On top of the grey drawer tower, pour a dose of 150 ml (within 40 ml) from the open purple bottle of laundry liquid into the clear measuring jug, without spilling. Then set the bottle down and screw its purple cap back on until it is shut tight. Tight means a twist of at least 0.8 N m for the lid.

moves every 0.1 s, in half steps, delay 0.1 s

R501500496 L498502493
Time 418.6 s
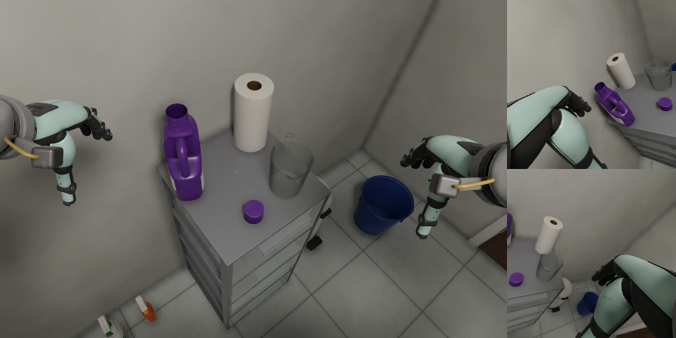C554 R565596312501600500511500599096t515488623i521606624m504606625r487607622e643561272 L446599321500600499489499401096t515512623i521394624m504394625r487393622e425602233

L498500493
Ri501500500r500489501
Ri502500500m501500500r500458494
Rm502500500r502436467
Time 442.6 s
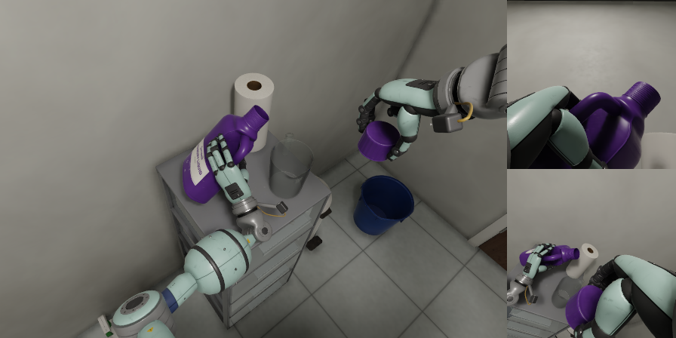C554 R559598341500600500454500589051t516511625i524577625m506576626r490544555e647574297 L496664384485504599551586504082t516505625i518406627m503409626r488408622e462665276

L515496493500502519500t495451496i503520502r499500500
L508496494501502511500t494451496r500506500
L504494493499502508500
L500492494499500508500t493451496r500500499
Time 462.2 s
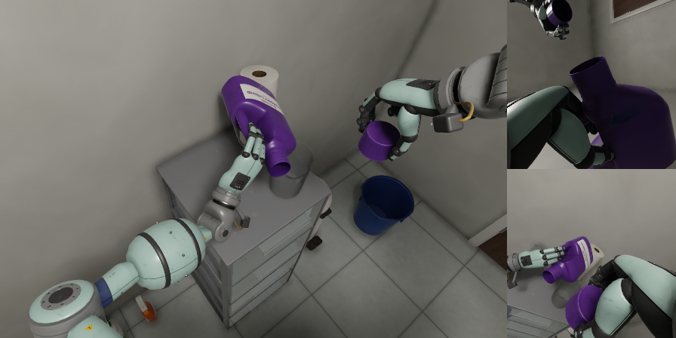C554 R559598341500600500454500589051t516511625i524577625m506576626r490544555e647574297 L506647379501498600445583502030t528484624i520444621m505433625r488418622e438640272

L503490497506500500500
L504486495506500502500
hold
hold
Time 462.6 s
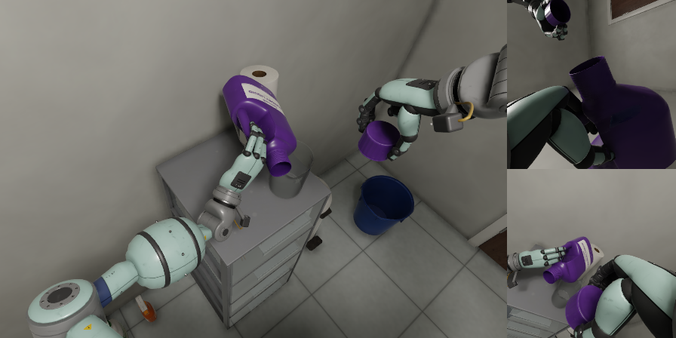C554 R559598341500600500454500589051t516511625i524577625m506576626r490544555e647574297 L507647379502499600443582502030t528484624i520444621m505433625r488418622e438639272

hold
hold
hold
hold
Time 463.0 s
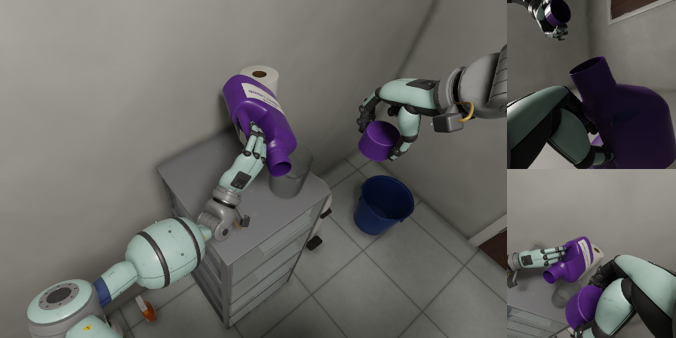C554 R559598341500600500454500589051t516511625i524577625m506576626r490544555e647574297 L507647379502499600443582502030t528483624i520444621m505433625r488418622e438639272

L502490494508498501500
L504486495507498504500
hold
hold
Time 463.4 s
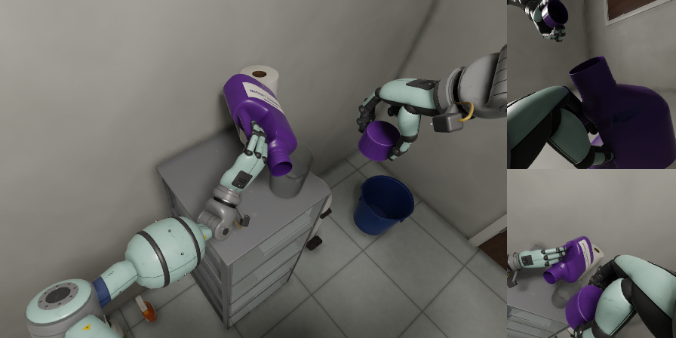C554 R559598341500600500454500589051t516511625i524577625m506576626r490544555e647574297 L507646379501499600441580502030t528483624i520444621m505433625r488418622e438639272

hold
hold
hold
Rt499513499 L502494494506500500500t500471485i500507497m500512496r500507499
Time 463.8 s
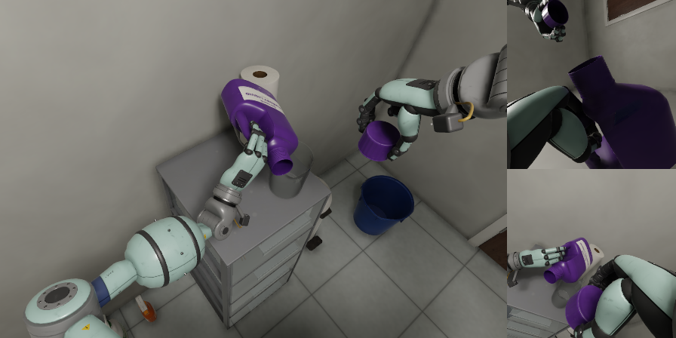C554 R559598341500600500454500589051t516511625i524577625m506576626r490544555e647574297 L507644379501497600441581503000t520449616i520442622m505447620r488424621e438639272

L504500495501500504500t500481490i500515494r500506499
L505490491496500505500m500504500r500506499
L505482491t499477487i499515494m500503501r500505500
Lt499477487i499518493r500504500
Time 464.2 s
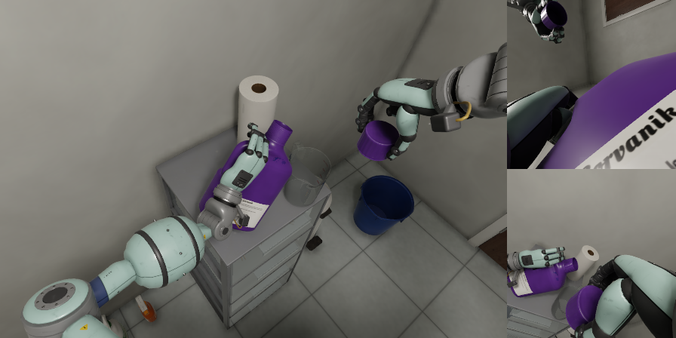C554 R559598340500600500454500589051t515511624i524577625m506576626r490544555e647574297 L508645378500499600439580501000t522449617i520441623m505453619r488431620e437638272

L500496500499502502500m500503500r500504500
Lt500479488i501520492m500503499r500504500
Lt500478487i503521491m500503499r500504500
Lt500478486r500503500
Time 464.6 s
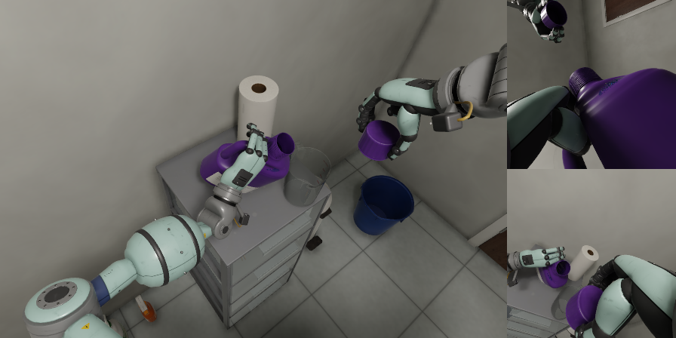C554 R558598341500600500454500589051t515511624i524577625m506576626r490544555e647574297 L507645380501498600440580502000t521447617i516441623m505456619r488436620e438638272

Lt500477485i504522491m500502500r500504499
R503496491t502513499m500493498 L503490492500500500500
Lr500503500
Lt498476485m500501500r500502500
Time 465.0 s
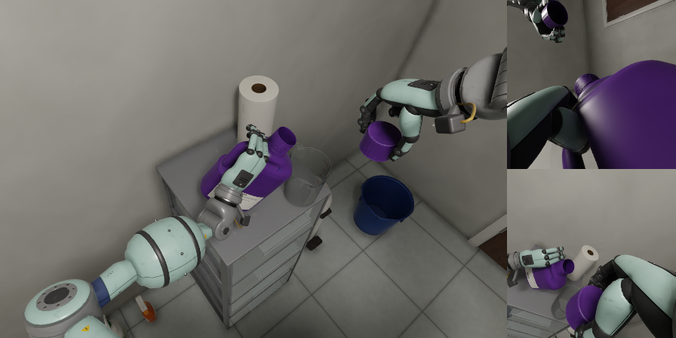C554 R559598340500600500454500589051t516511625i524577625m506576625r490544555e647574297 L508645379501498600440580502000t522447618i517442624m505458619r488440620e438638272

L497504497499500496500i502522490r500502500
L490520492500500481500m500501500r500503500
L485532488502500471500t498476484i501523489m500501499
L485534488502500465500i497524489m500502500
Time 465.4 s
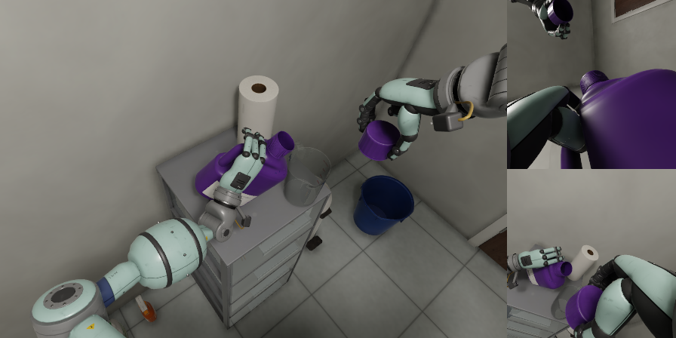C554 R559598341500600500454500589051t516511625i524577625m506576625r490544555e647574297 L506649379501496600451587504000t525446618i524441625m505459619r488443620e440642273

L488540492502500463500t497476484r500502500
L491548495502500465500i497526488r500503499
L494548498502500465500t499477484i500528487m501503498
L496540499502500465500
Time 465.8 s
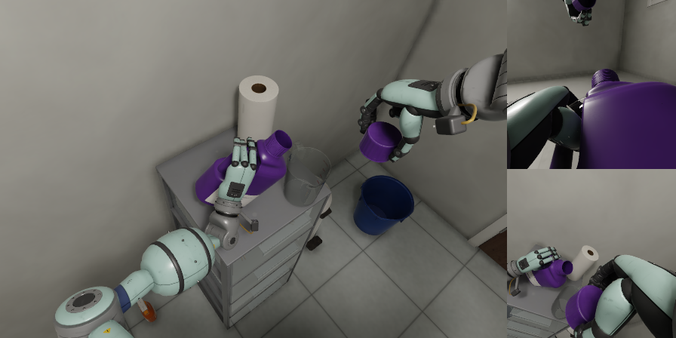C554 R559598340500600500454500589051t516511625i524577625m506576625r490544555e647574297 L503652378500492600477597508000t521443617i520439626m503453623r487445620e445650274

L498540495501500466500
L502540494502500469500t501478485i500529487
L505538498502500471500
R501502504 L508538501500500475500m503510495
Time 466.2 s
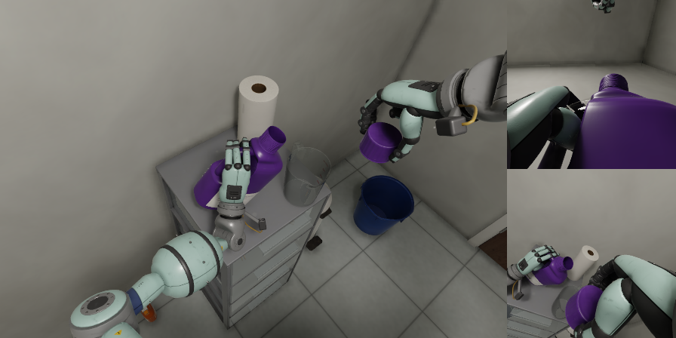C554 R559598339500600500454500589051t516511625i524577625m506576625r490544555e647575297 L501653378498490599497599510000t514440616i521439626m502451623r487445619e449654274

L508538501500498481500
Lt507485489i498525488m503512495
hold
hold
